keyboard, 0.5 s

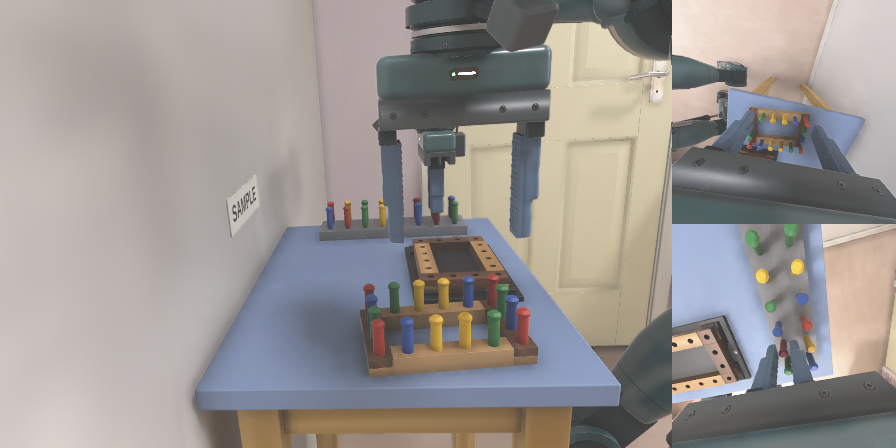R 151 210 780, 0 100 0, 7 0 100, 18. L 84 110 351, 0 100 -1, -100 0 7, 80. Base. Camera 1001, -2 29 96, 100 7 0

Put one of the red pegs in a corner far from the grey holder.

R> r13 s1 x18
